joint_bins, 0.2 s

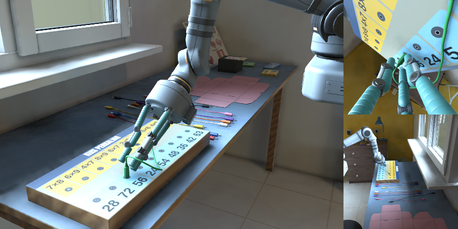R joints -76 55 58 113 101 54 88, 451 498 74, 15 76 -63, -16 -62 -77, 24. Torso joints 727. Camera 58 1030 430, 45 -82 -35, -88 -48 0

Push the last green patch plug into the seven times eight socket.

129 134 114 140 119 126 122 48 128
